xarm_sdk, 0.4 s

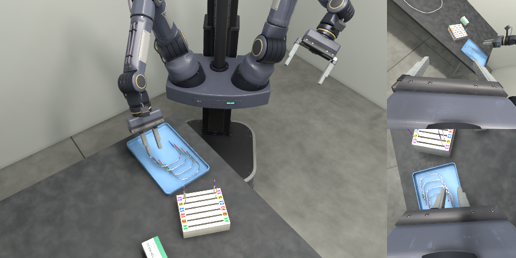R 577 -195 121, 42 29 -86, 55 -84 -2, 28. L 388 273 316, 64 -45 -63, -29 -89 34, 110. Camera 1297 12 991, -68 -7 -73, -9 100 -1
right.set_servo_cartesian([577.4, -195.5, 121.3, -178.9, -30.8, 32.6])
right.set_gripper_position(217)
left.set_servo_cartesian([388.5, 273.2, 315.8, 151.6, -44.7, 2.6])
left.set_gripper_position(850)

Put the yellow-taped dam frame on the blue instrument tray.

right.set_servo_cartesian([655.9, -136.3, 143.6, -179.4, -25.8, 23.5])
left.set_servo_cartesian([388.4, 273.5, 315.8, 151.5, -44.7, 2.6])
